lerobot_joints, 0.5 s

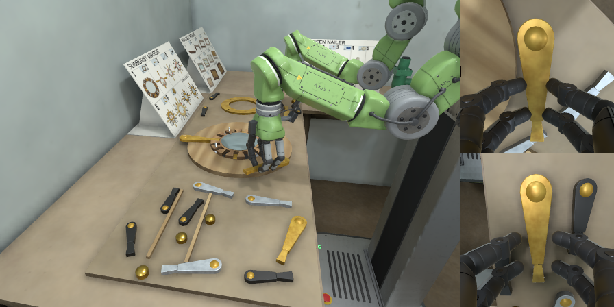R joints 26 -16 20 105 126 141 96, 352 -327 855, 0 0 -100, 100 6 0, 32, tips 18 -24 146, 18 24 146, -18 24 146, -18 -24 147. L joints -2 -19 39 90 57 -144 5, 418 187 887, 0 1 -100, -59 81 0, 19, tips 19 16 146, 18 -19 146, -18 -14 145, -18 14 145. Torso joints 781. Base. Camera 398 822 1304, 15 -84 -52, -98 -17 0
{"right_j1.pos": 25.7, "right_j2.pos": -16.3, "right_j3.pos": 20.1, "right_j4.pos": 105.4, "right_j5.pos": 125.8, "right_j6.pos": 140.6, "right_j7.pos": 96.4, "right_grip.pos": 25, "right_thumb_x.pos": 18.4, "right_thumb_y.pos": -23.8, "right_thumb_z.pos": 146.3, "right_index_x.pos": 18.4, "right_index_y.pos": 23.8, "right_index_z.pos": 146.5, "right_middle_x.pos": -18.4, "right_middle_y.pos": 23.8, "right_middle_z.pos": 146.5, "right_ring_x.pos": -18.4, "right_ring_y.pos": -23.8, "right_ring_z.pos": 146.5, "left_j1.pos": -2.0, "left_j2.pos": -18.7, "left_j3.pos": 39.2, "left_j4.pos": 90.4, "left_j5.pos": 56.6, "left_j6.pos": -144.0, "left_j7.pos": 5.0, "left_grip.pos": 15, "left_thumb_x.pos": 18.6, "left_thumb_y.pos": 16.3, "left_thumb_z.pos": 146.0, "left_index_x.pos": 18.4, "left_index_y.pos": -19.1, "left_index_z.pos": 146.0, "left_middle_x.pos": -18.4, "left_middle_y.pos": -13.8, "left_middle_z.pos": 145.1, "left_ring_x.pos": -18.4, "left_ring_y.pos": 13.7, "left_ring_z.pos": 144.8, "t1.pos": 781.3, "forward.pos": 0.0, "left.pos": 0.0, "turn_left.pos": 0.0}

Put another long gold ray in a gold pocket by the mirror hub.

{"right_j1.pos": 25.7, "right_j2.pos": -16.3, "right_j3.pos": 20.4, "right_j4.pos": 105.4, "right_j5.pos": 125.5, "right_j6.pos": 141.1, "right_j7.pos": 96.1, "right_grip.pos": 25, "right_thumb_x.pos": 18.4, "right_thumb_y.pos": -23.9, "right_thumb_z.pos": 146.3, "right_index_x.pos": 18.4, "right_index_y.pos": 24.1, "right_index_z.pos": 146.6, "right_middle_x.pos": -18.4, "right_middle_y.pos": 24.1, "right_middle_z.pos": 146.6, "right_ring_x.pos": -18.4, "right_ring_y.pos": -24.1, "right_ring_z.pos": 146.6, "left_j1.pos": -26.4, "left_j2.pos": -16.4, "left_j3.pos": 39.0, "left_j4.pos": 88.4, "left_j5.pos": 57.6, "left_j6.pos": -144.2, "left_j7.pos": 1.5, "left_grip.pos": 4, "left_thumb_x.pos": 18.5, "left_thumb_y.pos": -1.9, "left_thumb_z.pos": 138.0, "left_index_x.pos": 18.4, "left_index_y.pos": 6.6, "left_index_z.pos": 134.3, "left_middle_x.pos": -18.4, "left_middle_y.pos": 7.6, "left_middle_z.pos": 135.1, "left_ring_x.pos": -18.4, "left_ring_y.pos": -6.0, "left_ring_z.pos": 135.7, "t1.pos": 779.7, "forward.pos": 0.1, "left.pos": 0.0, "turn_left.pos": 0.0}
